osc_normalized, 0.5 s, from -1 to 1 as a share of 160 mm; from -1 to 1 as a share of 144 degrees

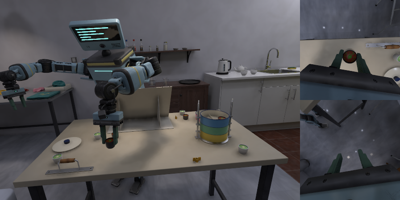R 561 -398 985, -2 14 -99, 99 14 0, 50. L 628 427 949, 13 4 -99, 26 -96 0, 39. Base. Camera 1060 844 1287, -85 -44 -29, -44 90 -5

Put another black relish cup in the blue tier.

[0.000, 0.000, 0.000, 0.000, 0.000, 0.000, 0.10, -0.002, 0.001, 0.176, 0.000, 0.000, 0.000, 0.34, 0.000, 0.000, 0.000]
